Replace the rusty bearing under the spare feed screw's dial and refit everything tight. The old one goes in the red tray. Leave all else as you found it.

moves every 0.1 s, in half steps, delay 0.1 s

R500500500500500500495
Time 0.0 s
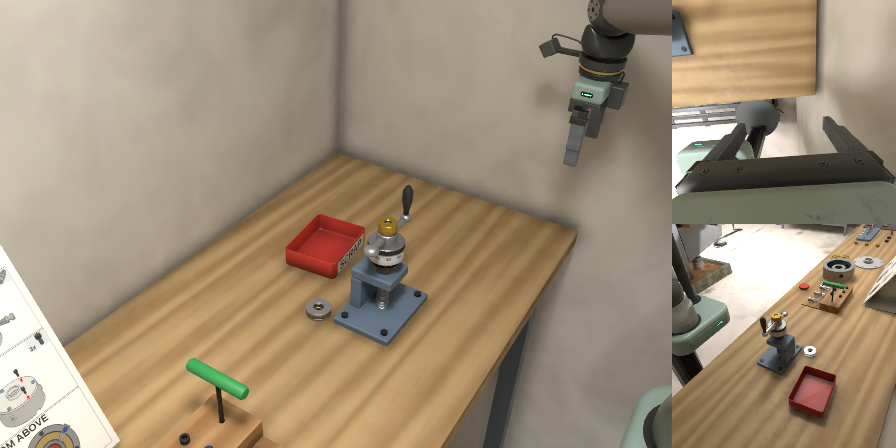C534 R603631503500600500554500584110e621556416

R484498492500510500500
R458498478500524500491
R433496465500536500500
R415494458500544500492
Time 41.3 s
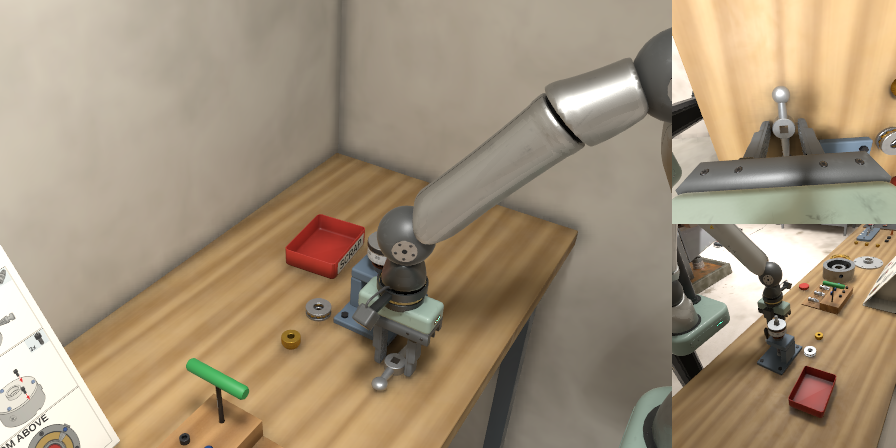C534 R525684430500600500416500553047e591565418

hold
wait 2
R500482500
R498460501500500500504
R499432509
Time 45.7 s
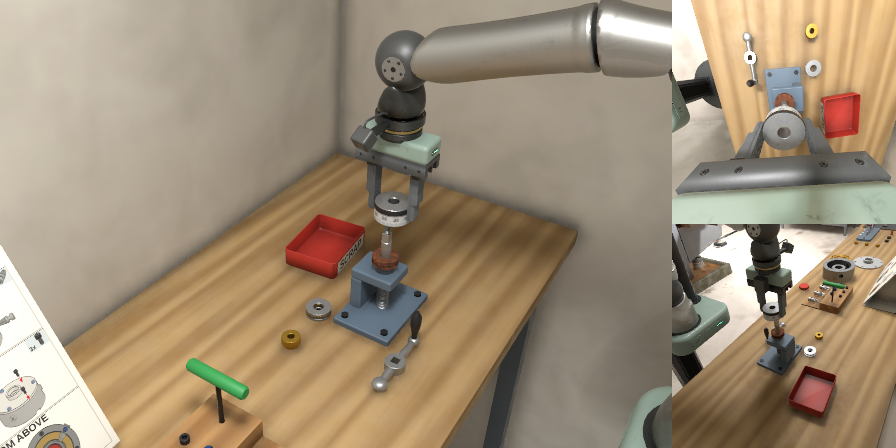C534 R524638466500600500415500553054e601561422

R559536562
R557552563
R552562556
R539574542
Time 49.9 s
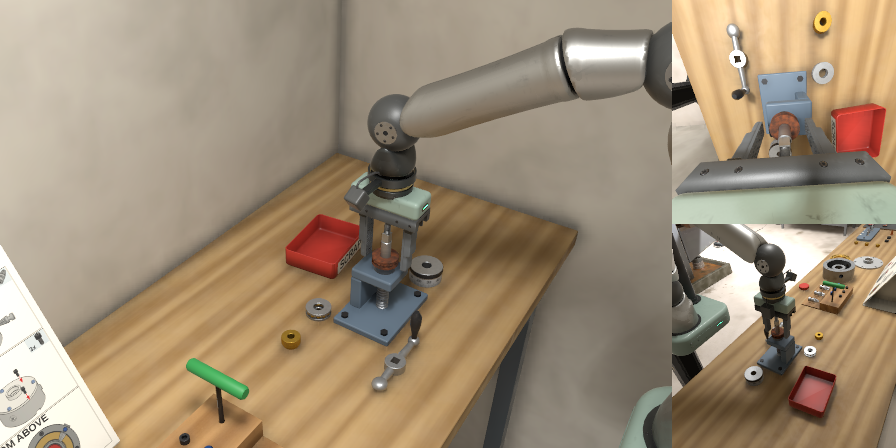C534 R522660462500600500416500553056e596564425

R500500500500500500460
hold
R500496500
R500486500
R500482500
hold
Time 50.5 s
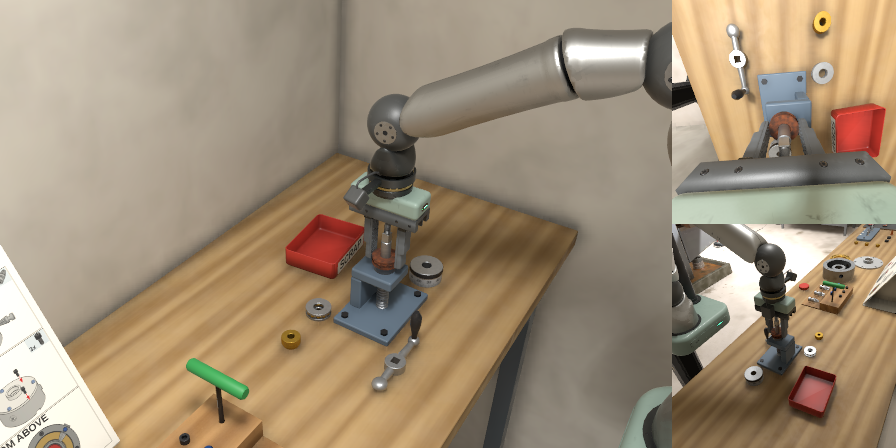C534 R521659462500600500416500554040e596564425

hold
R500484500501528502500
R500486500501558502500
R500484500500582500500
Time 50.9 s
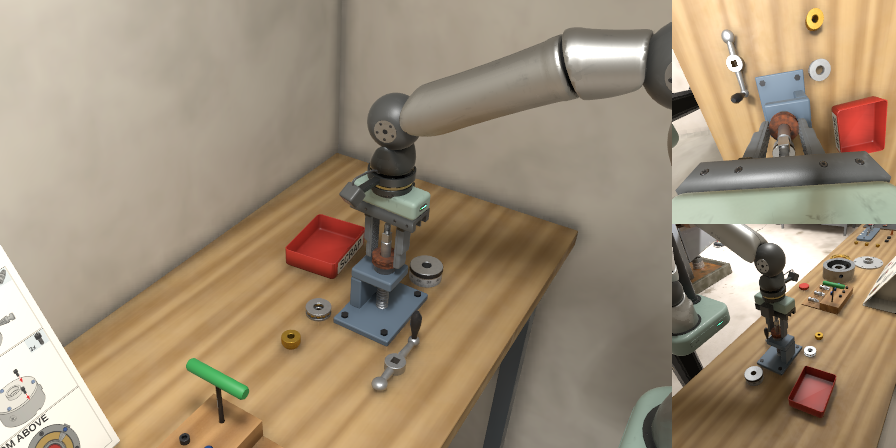C534 R521659462500600500424500565040e596564425

R502482499500600500500
R502480499500610500500
R502478499500612500500
R500478500500612500500
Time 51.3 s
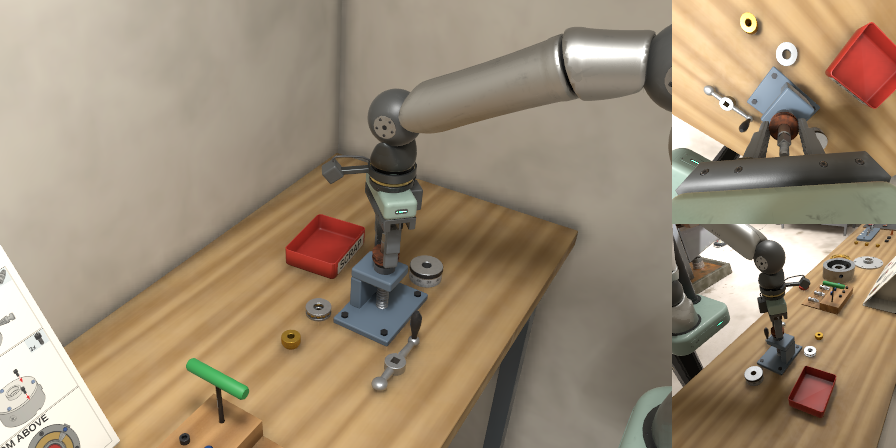C534 R521657462500600500489500599040e595564422

R500478500500608500500
R502468499500596500500
R502468499500572500500
R502474499501512502500
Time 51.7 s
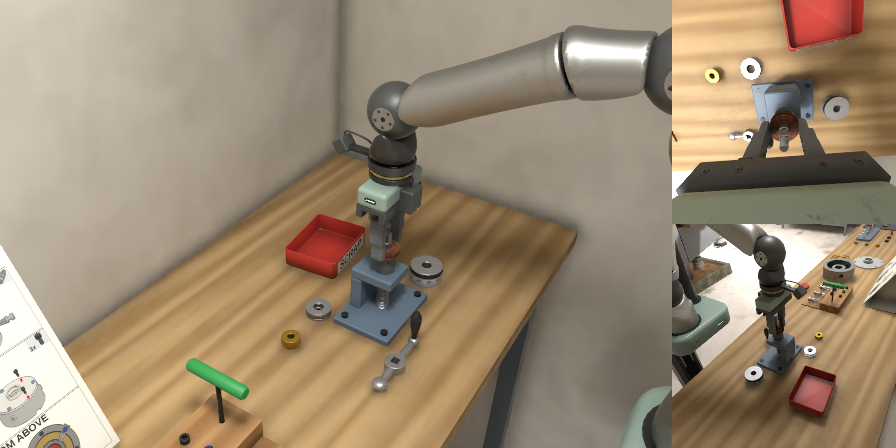C534 R521654462500600500560500580040e594563419

R500478500500452500500
R502476499500416500500
R502476499500398500500
R502476499500390500500
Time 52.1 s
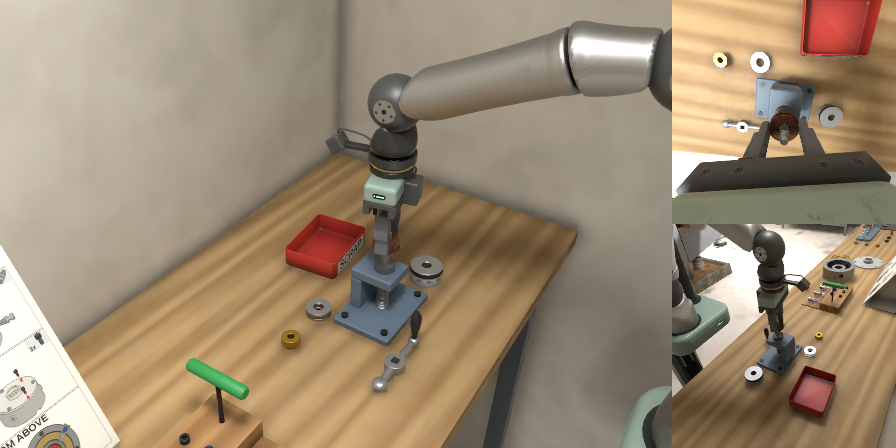C534 R521652462500600500526500597040e595563419

R500478500500388500500
R500478500500390500500
R502480499500392500500
R502490499500408500500
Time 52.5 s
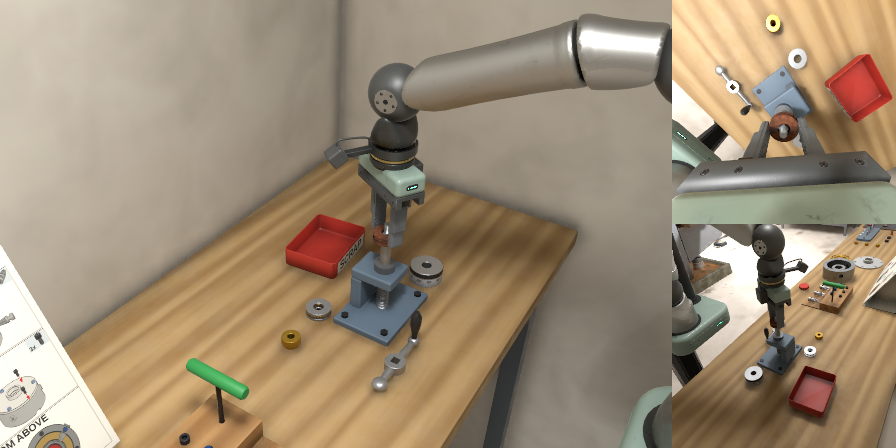C534 R521648462500600500446500584040e597563421

R500494500500430500500
R502482499500462500500
R502470499500488500500
R499462498
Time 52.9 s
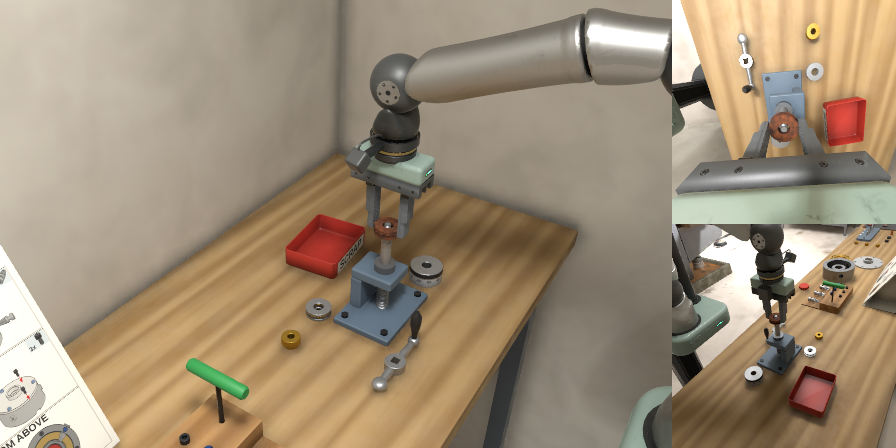C534 R522644462500600500416500554040e599562422

R497472503
R485486526
R469500554
R457520572e444534543
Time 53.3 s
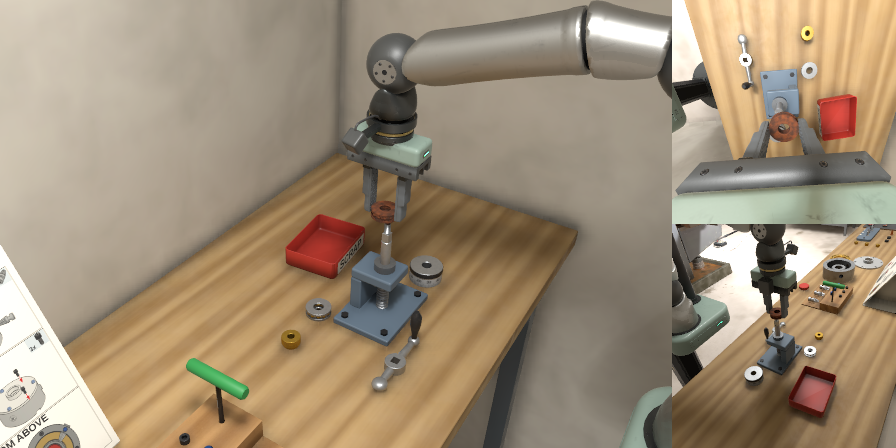C534 R519639466500600500416500553040e598563423

R455536578
R453542578
R452544581
R452544581
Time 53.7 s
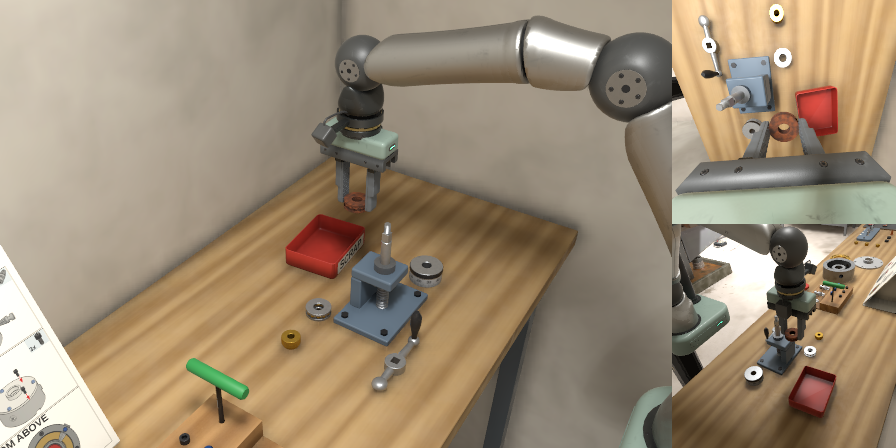C534 R509647483500600500416500554040e586572434

R455548578
R463562566
R471572549
R482566529
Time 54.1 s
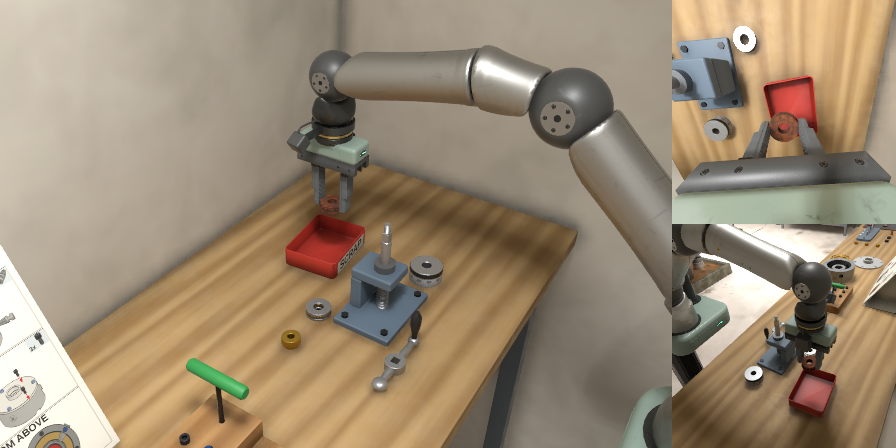C534 R500659498500600500416500554040e574587446

R493550514
R499528503
R500510500
R500500500
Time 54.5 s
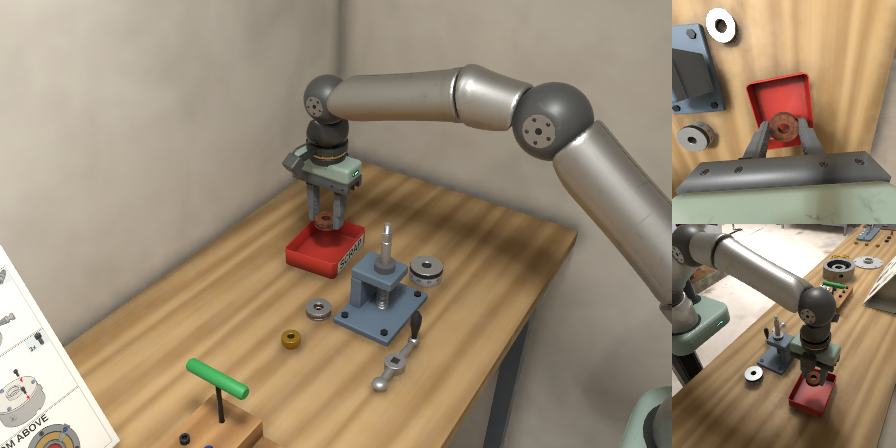C534 R498669501500600500416500554040e570593449

hold
R500500500
hold
R500504500
R498522501
R498542501
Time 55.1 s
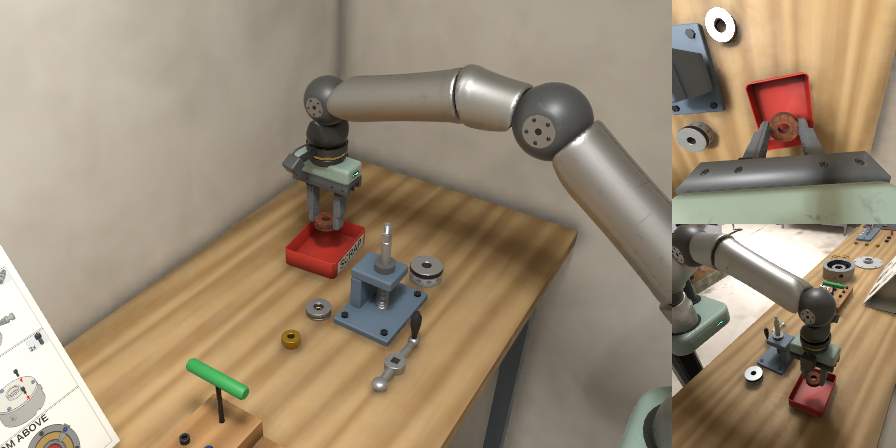C534 R498669501500600500416500554040e570593450

R498550501
R500550500
R500542500
R500530500
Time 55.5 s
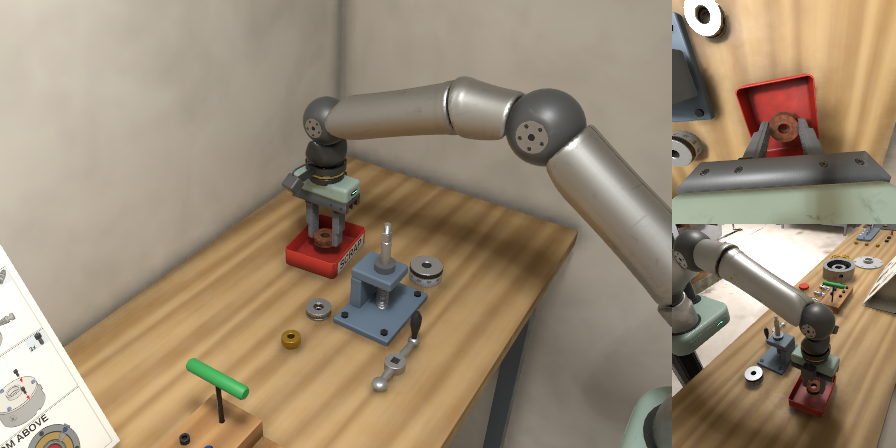C534 R498679501500600500416500554040e569596451

R502516499
hold
R500500500
hold
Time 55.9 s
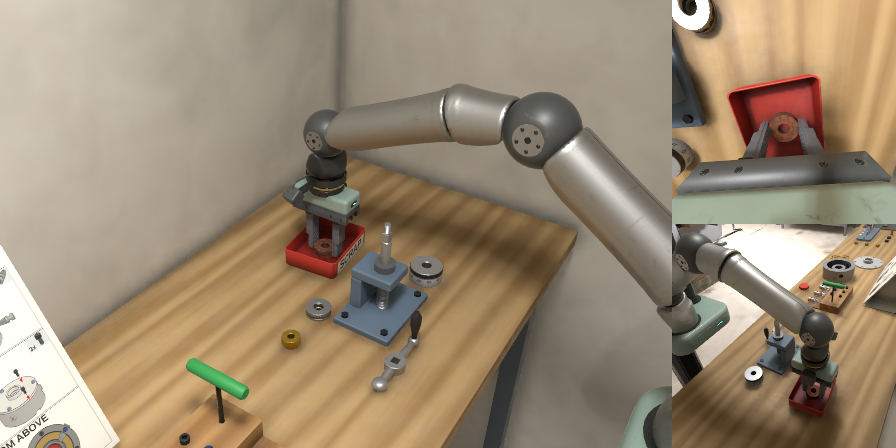C534 R498684501500600500416500554040e568598451

R500500500500500500510
R500500500500500500509
hold
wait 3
R500488500
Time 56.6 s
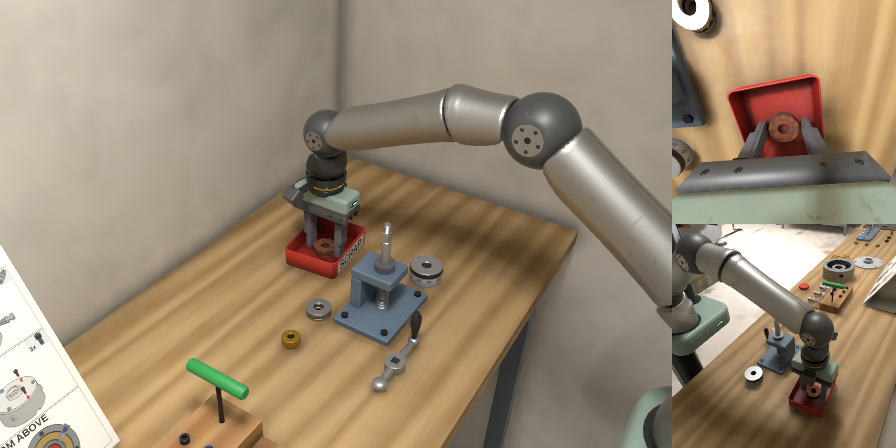C534 R498684501500600500416500554049e568598451

R500474500
R500460500
R500452496500506500503
R498452470500536500500
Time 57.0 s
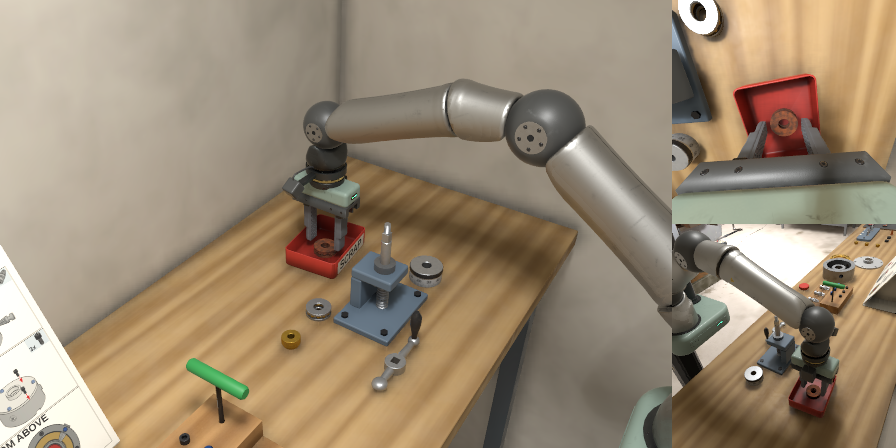C534 R498679501500600500416500554049e569596451

R495458441500568500500
R493468416500582500500
R495478406500584500504
R495484400500584500500
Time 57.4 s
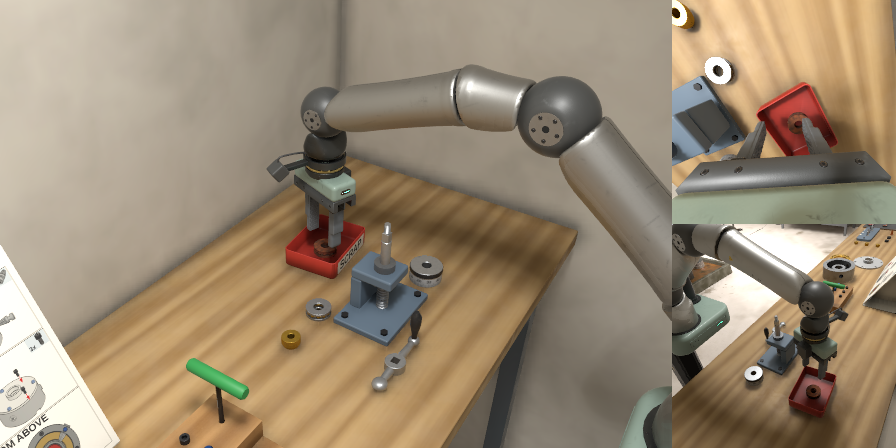C534 R497669490500600500446500584052e570587441

R495486400499584498500
R495486400499584498500
R496492408500578500500
R497512441500550500500
